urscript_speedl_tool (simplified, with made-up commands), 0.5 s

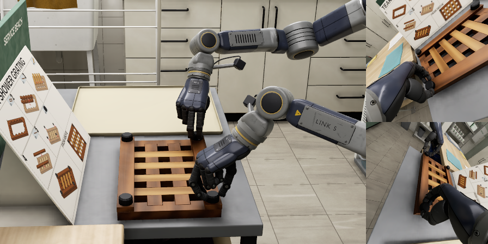R 50 615 1319, 0 100 0, -25 0 -97, 20, tips 15 29 124, 23 65 125, 5 65 125, -10 43 56, -22 42 51. L 75 612 1016, 0 100 0, 100 0 9, 23, tips 17 -27 124, 24 -66 126, 5 -66 125, -10 -43 56, -22 -41 51. Base. Camera 1545, 1 41 91, 100 -2 0

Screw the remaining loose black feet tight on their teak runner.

right: speedl(in_tool([0.000, 0.000, 0.000, 0.00, 0.00, 0.00]), a=5)
right: rq_move(242)
right: set_thumb([0.000, 0.000, 0.000])
right: set_index([0.000, 0.000, 0.000])
right: set_middle([0.000, 0.000, 0.000])
right: set_ring([0.000, 0.000, 0.000])
right: set_little([0.000, 0.000, 0.000])
left: speedl(in_tool([0.000, 0.000, 0.000, 0.00, 0.00, 0.00]), a=5)
left: rq_move(156)
left: set_thumb([-0.001, 0.014, 0.001])
left: set_index([0.000, -0.014, 0.000])
left: set_middle([0.001, -0.017, 0.001])
left: set_ring([0.000, 0.005, 0.013])
left: set_little([-0.001, 0.000, 0.006])
set_base([0.000, 0.000, 0.000])
